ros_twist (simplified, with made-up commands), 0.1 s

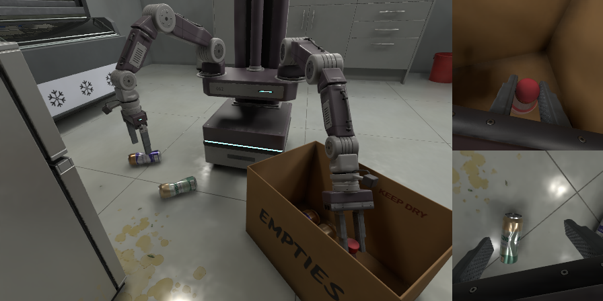R 470 -348 257, 0 0 -100, -48 -88 0, 110. L 661 415 176, 57 22 -79, 36 -93 0, 32. Camera 1106 233 705, -81 -28 -52, -31 95 -3

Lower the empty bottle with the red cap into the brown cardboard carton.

right_twist: {linear: {x: 0.000, y: 0.000, z: 0.000}, angular: {x: 0.00, y: 0.00, z: 0.00}}
right_gripper: {position: 0.110}
left_twist: {linear: {x: 0.003, y: 0.000, z: -0.012}, angular: {x: 0.00, y: 0.00, z: 0.00}}
left_gripper: {position: 0.029}
